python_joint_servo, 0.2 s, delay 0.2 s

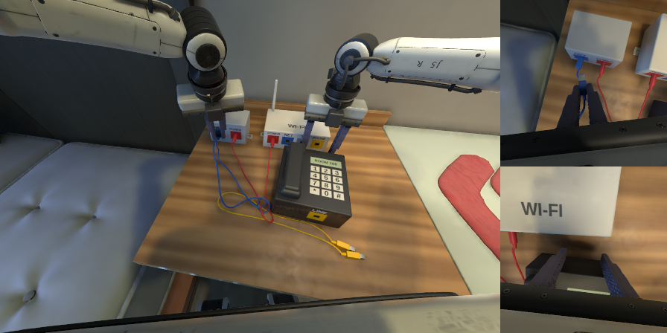R joints 106 42 -109 91 -78 82 65, 505 -234 51, -1 0 -100, -32 -95 0, 70. L joints 121 14 -119 91 100 -67 -99, 542 58 107, 34 5 -94, 15 -99 0, 14. Torso joints 259. Base. Head -4 50. Camera 147 -5 424, 64 -5 -77, -7 -100 0
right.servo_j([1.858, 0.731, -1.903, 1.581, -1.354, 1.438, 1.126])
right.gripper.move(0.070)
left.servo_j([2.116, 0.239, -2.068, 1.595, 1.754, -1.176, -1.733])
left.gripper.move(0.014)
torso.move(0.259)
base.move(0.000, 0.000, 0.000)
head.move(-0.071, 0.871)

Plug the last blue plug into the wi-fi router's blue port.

right.servo_j([1.861, 0.746, -1.911, 1.678, -1.377, 1.413, 1.152])
left.servo_j([2.120, 0.243, -2.068, 1.604, 1.753, -1.175, -1.729])
left.gripper.move(0.000)
